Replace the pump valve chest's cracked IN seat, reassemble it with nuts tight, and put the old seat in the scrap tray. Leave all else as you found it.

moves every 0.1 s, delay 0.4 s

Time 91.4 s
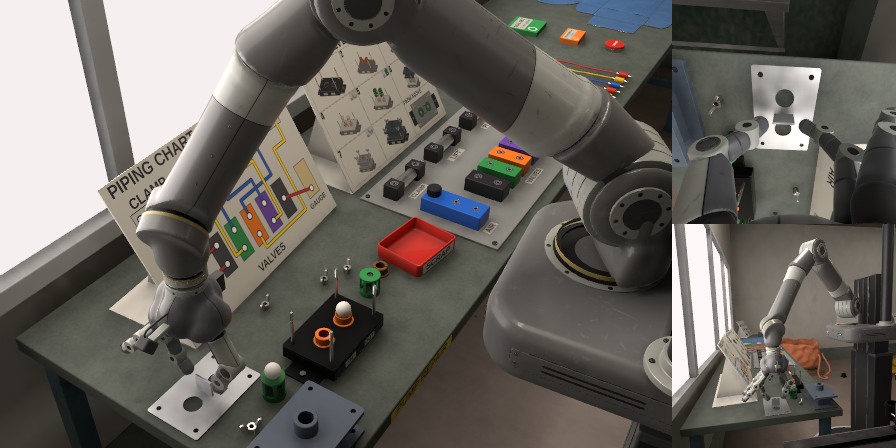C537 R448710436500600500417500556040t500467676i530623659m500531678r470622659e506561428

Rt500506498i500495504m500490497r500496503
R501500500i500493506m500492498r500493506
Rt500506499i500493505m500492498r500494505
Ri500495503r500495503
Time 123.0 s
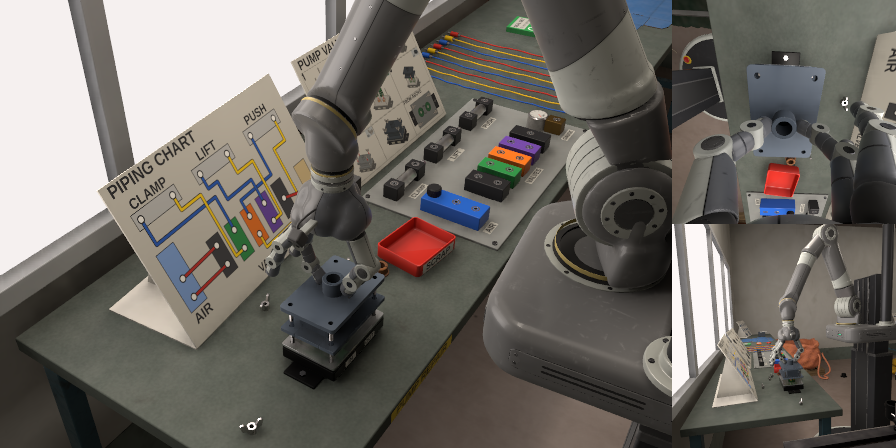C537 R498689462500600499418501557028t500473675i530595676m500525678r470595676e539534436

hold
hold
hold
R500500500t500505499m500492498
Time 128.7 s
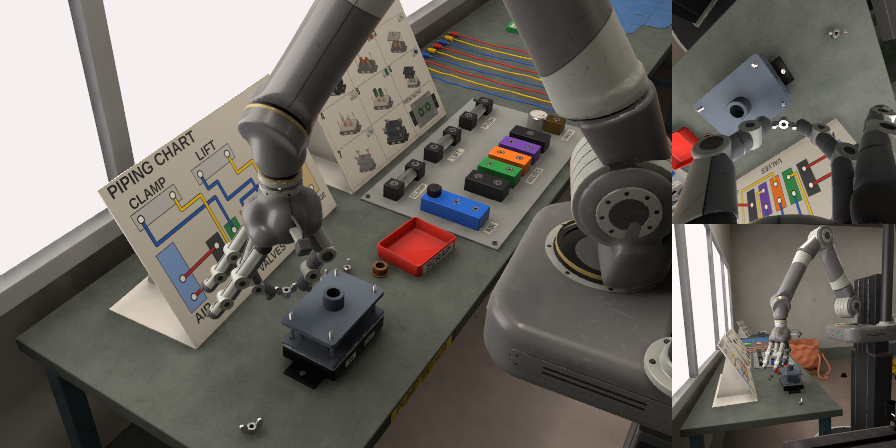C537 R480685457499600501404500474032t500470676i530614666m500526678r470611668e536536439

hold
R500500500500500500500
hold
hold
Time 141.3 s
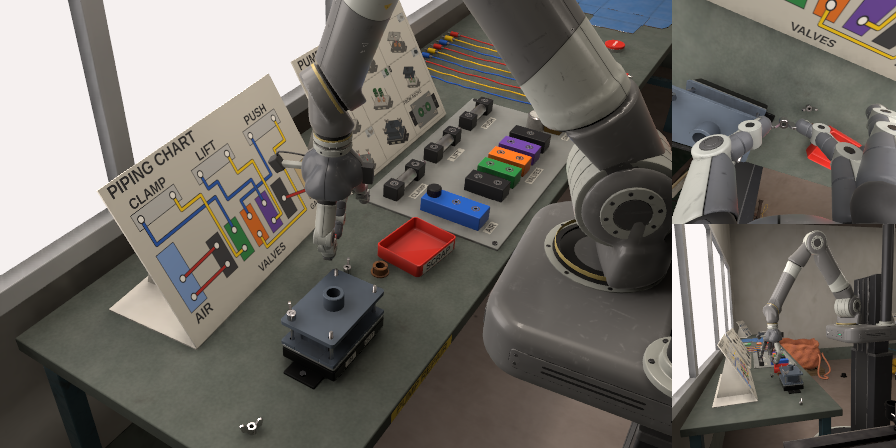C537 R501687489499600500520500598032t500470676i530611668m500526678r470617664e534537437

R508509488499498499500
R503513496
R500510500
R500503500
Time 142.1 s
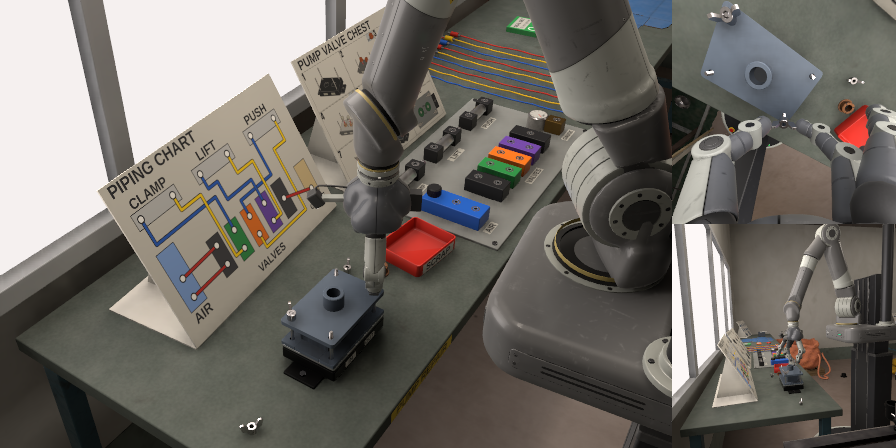C537 R514689470500600500508500600032t500470676i530611668m500526678r470617664e541532433

R500506500
R500508501
R500507500
hold
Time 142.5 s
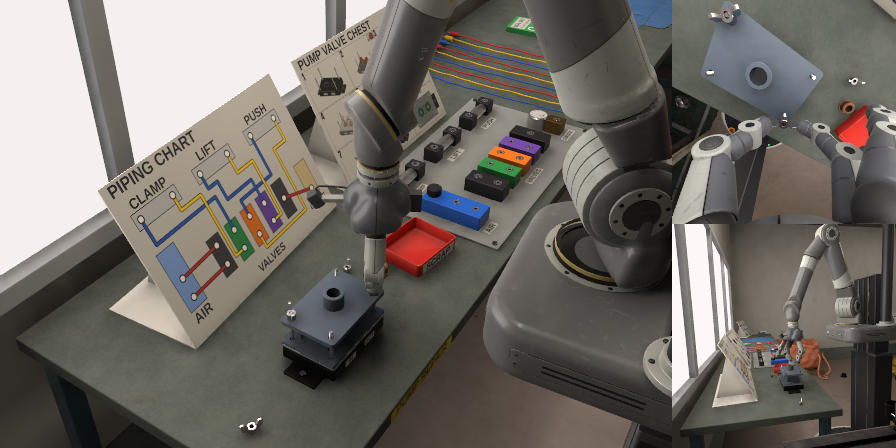C537 R514689470500600500508500600032t500470676i530611668m500526678r470617664e542532433

hold
R500500500
hold
hold
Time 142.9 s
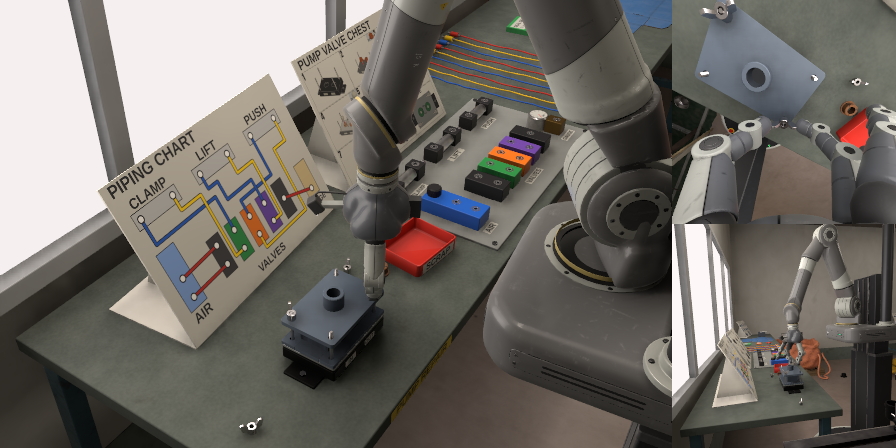C537 R514692470500600500508500600032t500470676i530611668m500526678r470617664e539534434

Rt500502500m500496499
R500501500t500501500m500499500
Rt500499500m500501500
R498500501t500498500m500502500
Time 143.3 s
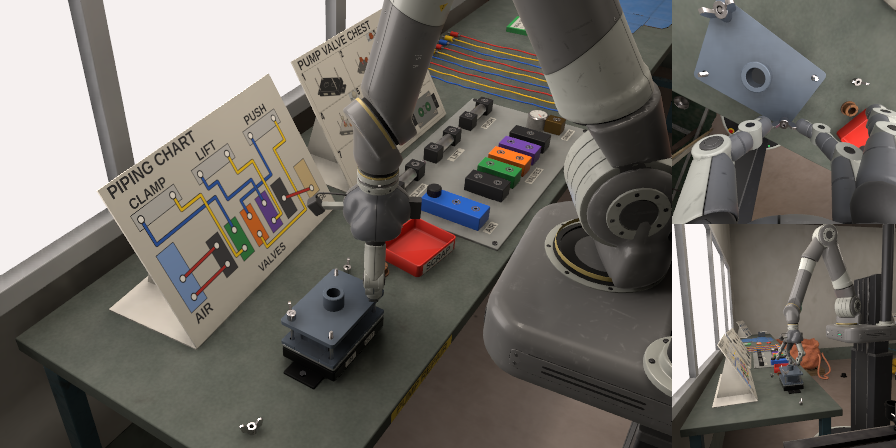C537 R514692470500600500508500600032t500471676i530611668m500526678r470617664e539534435

R490500507t500496500m500503500
R483501515t500495500m500504500
R487501526t500494500i500507495m500505500r500504497
R498501533t500497500i500510492r500505495
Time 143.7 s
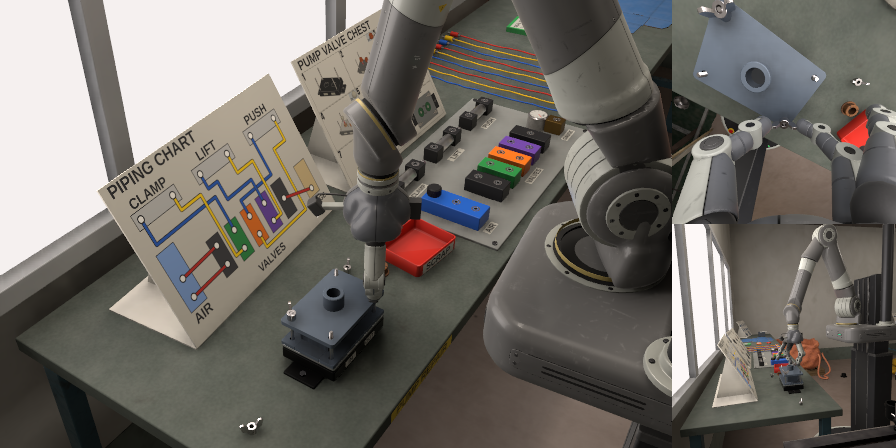C537 R514692470500600500508500600034t500470676i530611668m500528679r470617664e538534435

R515500529i500511492r500506495
R528500518i500508494
R530499495i500505496
R525500475r500504497
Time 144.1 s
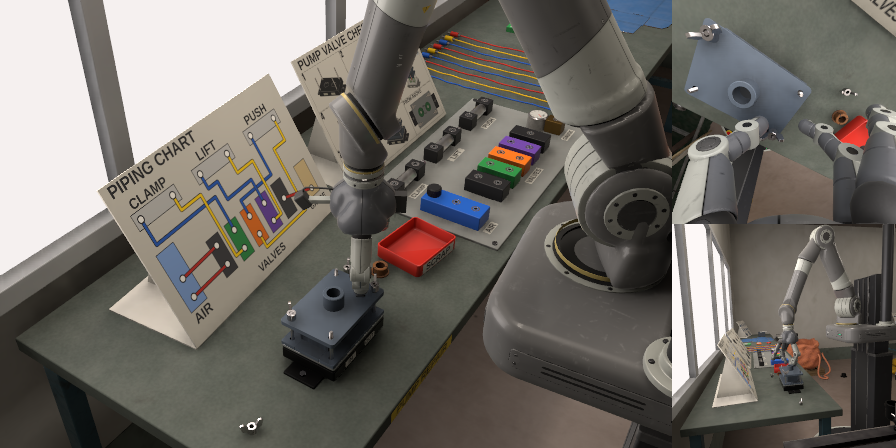C537 R509693478500600500508500600044t500465676i530614666m500532679r470618663e534537439

R502501467i500501499
R479501471i500502498e491501476
R468501493t500497500e482507484
R469500516
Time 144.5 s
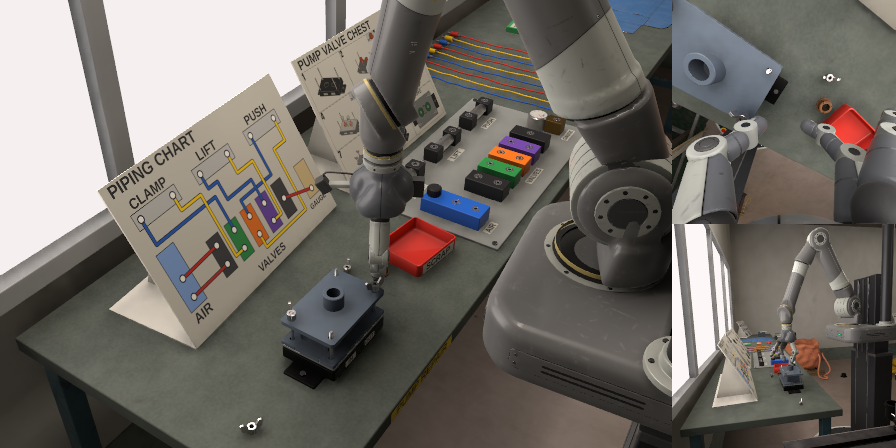C537 R519693482500600499508501600044t500466676i530623658m500533679r470623659e540534442

R490500531500500500500t500498500
R514500532
R530500513t500502500
R534500490t500504500
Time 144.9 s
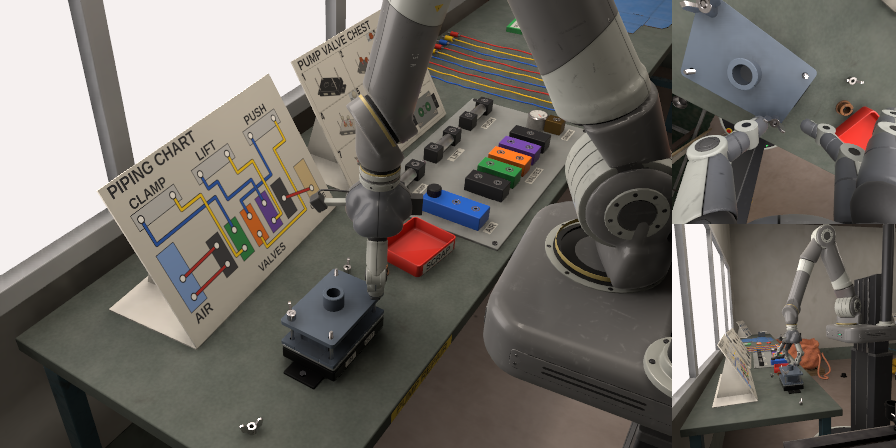C537 R511693475500600500508500600046t500464676i530623659m500533679r470623658e534537437

R518500471
R495500465
R474501479
R465501500
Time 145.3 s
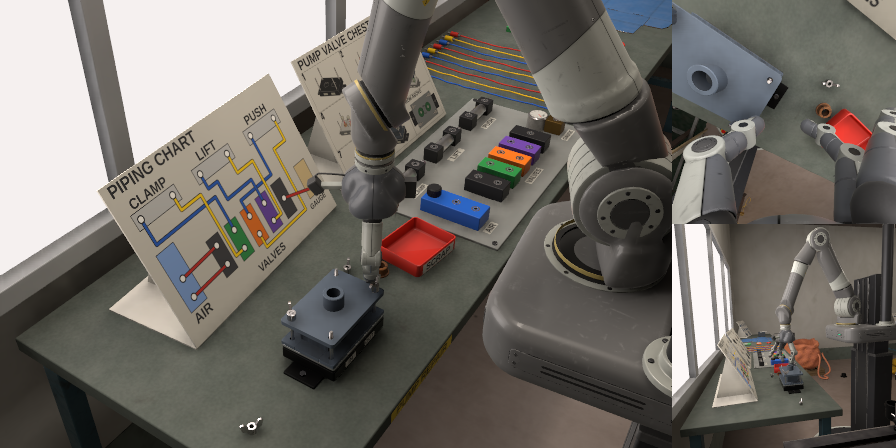C537 R517693484500600500508500600046t500464676i530623659m500533679r470623658e538535442

R476500523t500497500
R497500535t500499500
R520500526
R534500507t500503500
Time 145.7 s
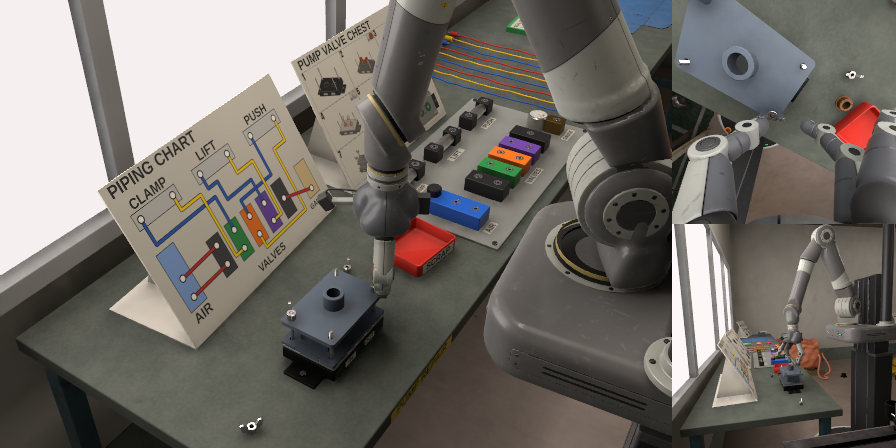C537 R514693474500600500508500600044t500466676i530623659m500533679r470623658e535536436

R528499482
R512500465t500501500
R487501469
R469501484t500498500
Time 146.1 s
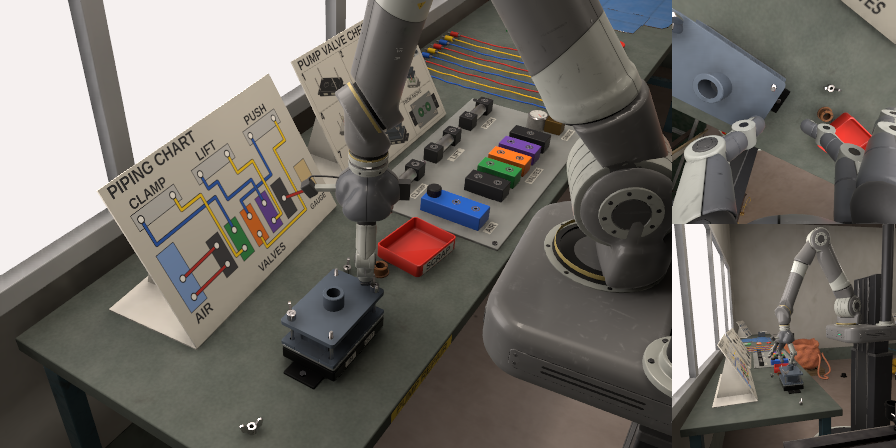C537 R515693484500600500508500600047t500462676i530623659m500533679r470623658e536536443

R469501509t500497500
R481500529
R505500532
R527500522
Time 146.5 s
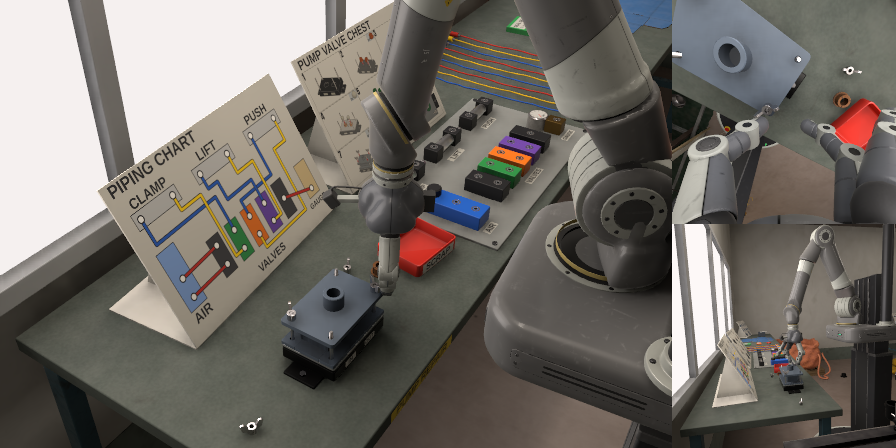C537 R516693474500600500508500600043t500467676i530623659m500533679r470623658e536535437

R533499498
R526500475t500502500
R502501466
R479501471
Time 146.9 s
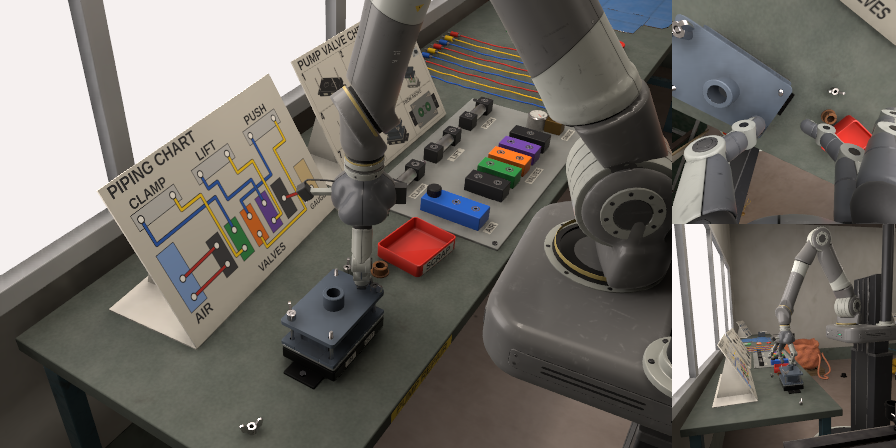C537 R511694482501600500508500600048t500462676i530623659m500533679r470623658e533538441

R468501494
R470500516t500497501
R489500528t500499500
R509500528
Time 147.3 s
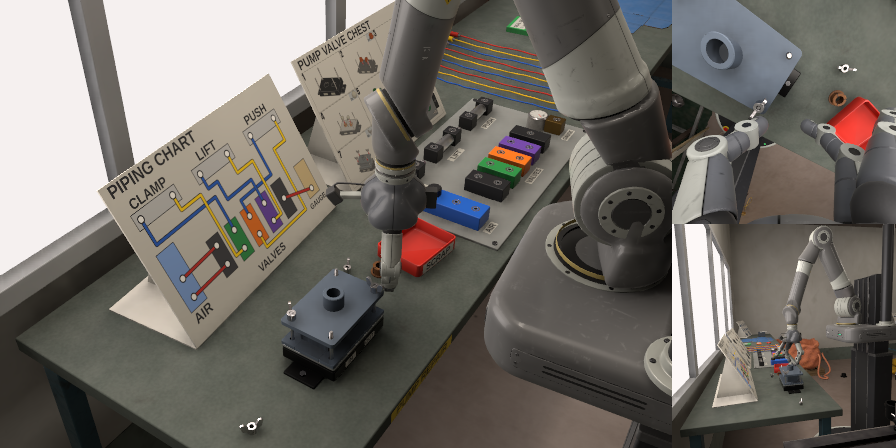C537 R518694475500600500508500600044t500466675i530623659m500533679r470623658e538535438

R520500516
R522500504t500503499
R519500495t500503499
R514500491t500502500
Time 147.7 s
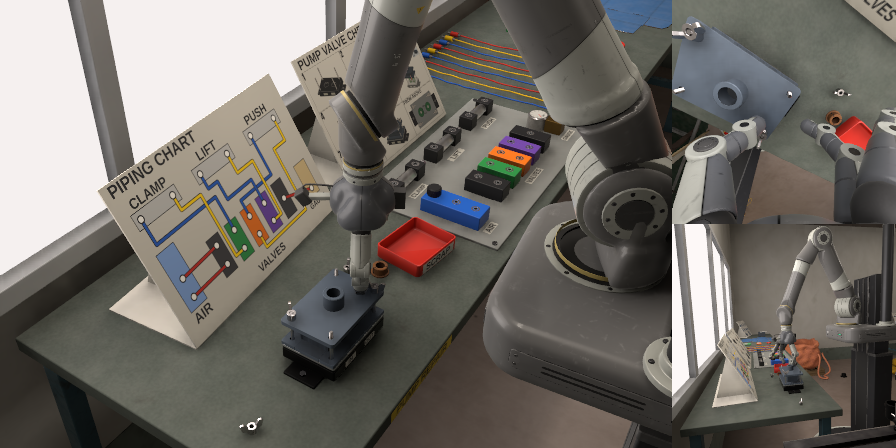C537 R510694481501600500508500600049t500461676i530623659m500533679r470623658e533538441

R509500492
R504501495t500497501
Rt500495501
Rt500493502
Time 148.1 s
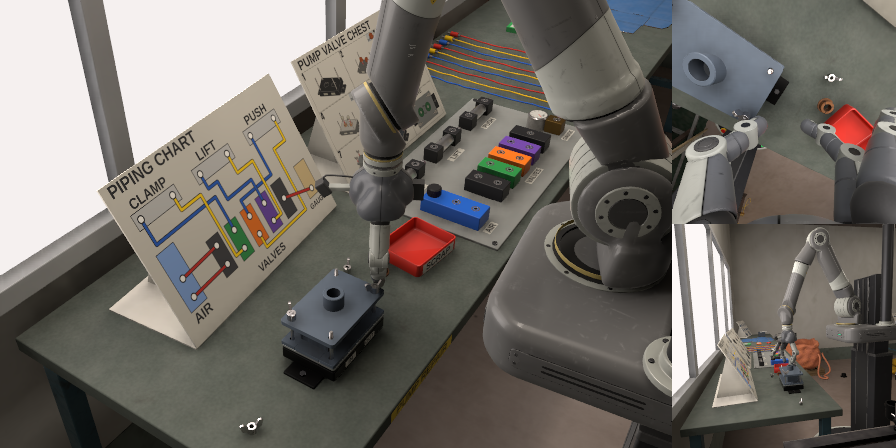C537 R517694484500600500508500600044t500466675i530623659m500533679r470623658e537536443

Rt500492502
Rt500491502
Rt500491502
Rt500490502
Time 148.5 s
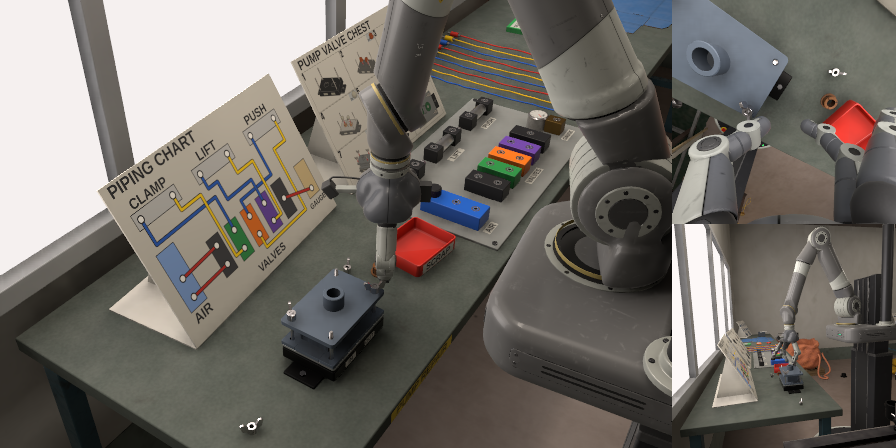C537 R519693482500600500508500600040t500469675i530623659m500533679r470623658e538535443

hold
Rt500490501
Rt500490501
Rt500490501
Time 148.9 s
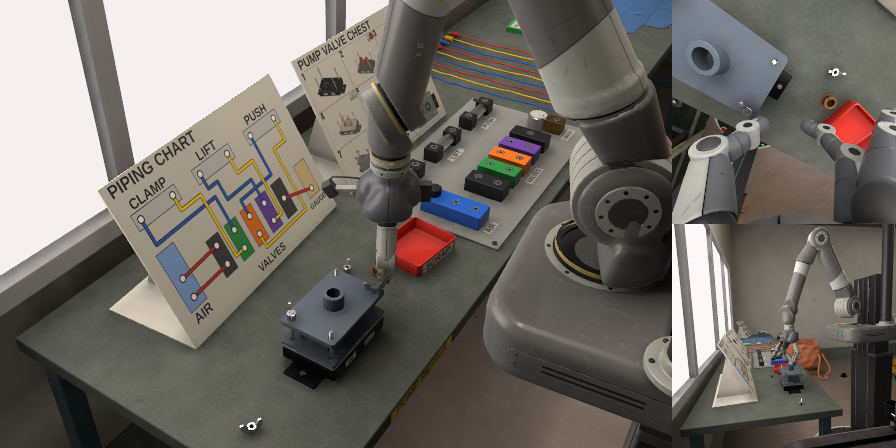C537 R519693482500600500508500600042t500468676i530623659m500533679r470623658e538536443

Rt500490501
hold
Rt500490501
hold
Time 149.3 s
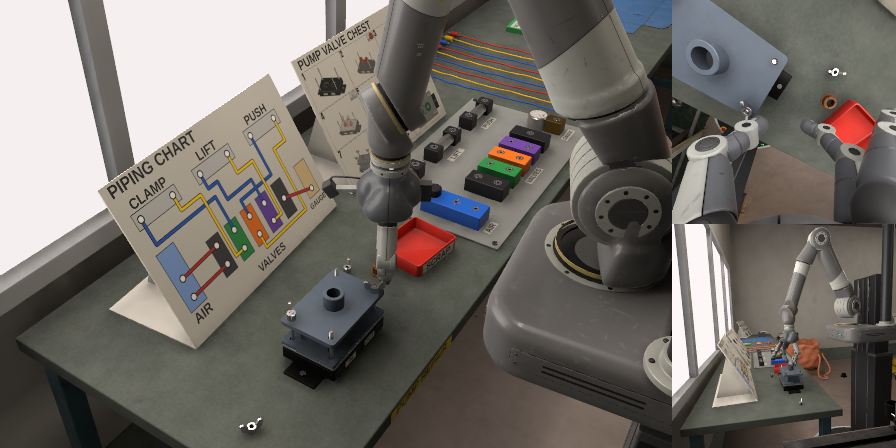C537 R519693483500600500508500600044t500465676i530623659m500533679r470623658e538536443

hold
hold
R495499501t500491502
R489496506
